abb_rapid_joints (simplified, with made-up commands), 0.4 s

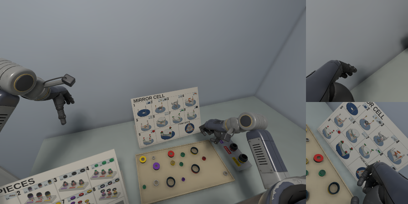R joints 85 41 -63 97 59 -82 -32, 446 -385 155, -1 -1 -100, 92 39 -1, 13, tips 17 27 107, 18 67 108, 6 43 75, -10 40 66, -22 39 60. L joints 39 77 -52 92 51 -98 34, 568 210 364, 0 0 -100, -100 0 0, 96, tips 15 12 123, 21 -106 124, 4 -106 125, -13 -107 122, -28 -104 102. Torso joints 684. Base. Camera 117 -21 717, 75 -19 -63, -24 -97 0
T_ROB_R: MoveAbsJ [85.1,41.1,-63.0,97.4,59.1,-81.8,-31.6], v10, fine, tool0;
T_ROB_R: g_MoveTo 12.8;
T_ROB_R: Set_thumb [17.4,27.3,106.6];
T_ROB_R: Set_index [17.5,66.7,107.8];
T_ROB_R: Set_middle [6.4,43.4,74.6];
T_ROB_R: Set_ring [-10.0,40.3,66.0];
T_ROB_R: Set_little [-21.7,39.2,59.7];
T_ROB_L: MoveAbsJ [38.6,77.3,-52.1,92.2,50.5,-98.3,34.1], v10, fine, tool0;
T_ROB_L: g_MoveTo 96.0;
T_ROB_L: Set_thumb [15.1,12.0,123.1];
T_ROB_L: Set_index [21.1,-105.7,124.2];
T_ROB_L: Set_middle [4.0,-106.2,125.3];
T_ROB_L: Set_ring [-12.5,-106.9,121.5];
T_ROB_L: Set_little [-28.1,-104.4,102.2];
Set_torso [683.9];
Set_base [0.0,0.0,0.0];

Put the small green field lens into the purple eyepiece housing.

T_ROB_R: MoveAbsJ [76.0,36.8,-68.5,109.9,41.5,-81.5,-3.7], v300, fine, tool0;
T_ROB_R: g_MoveTo 12.6;
T_ROB_R: Set_thumb [17.3,27.2,105.9];
T_ROB_R: Set_index [17.1,67.0,107.6];
T_ROB_R: Set_middle [6.4,43.4,74.7];
T_ROB_R: Set_ring [-10.0,40.3,66.1];
T_ROB_R: Set_little [-21.5,39.2,59.7];
T_ROB_L: MoveAbsJ [38.7,77.3,-52.0,92.3,50.6,-98.3,34.1], v10, fine, tool0;
Set_base [0.0,0.1,0.0];
